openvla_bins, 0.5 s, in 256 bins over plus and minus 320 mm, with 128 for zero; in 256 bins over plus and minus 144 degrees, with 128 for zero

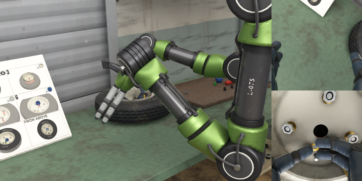R -13 53 1434, 4 96 29, 98 -9 16, 4, tips 0 -15 128, 12 6 130, -12 6 130. L -68 40 1107, -42 69 59, 36 -47 81, 126, tips 0 75 146, 12 -74 146, -12 -74 146. Base. Camera 505, -4 -96 -29

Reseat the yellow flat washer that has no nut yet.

127 128 128 128 128 128 7 128 128 128 128 128 128 128 128 128 128 128 128 128 128 128 255 128 128 128 128 128 128 128 128 128 128 128 128
